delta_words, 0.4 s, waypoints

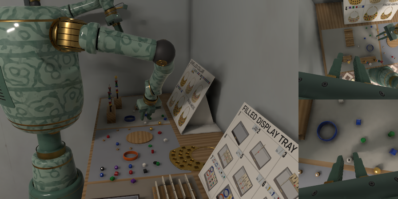R -41 553 1351, -22 87 45, 91 1 42, 23. L -160 183 1643, 38 92 -10, -24 0 -97, 26. Base. Camera 591, -1 32 95, 100 4 0

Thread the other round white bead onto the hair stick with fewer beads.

R down 22 away 1 tipaway 0 L right 0 B500500500
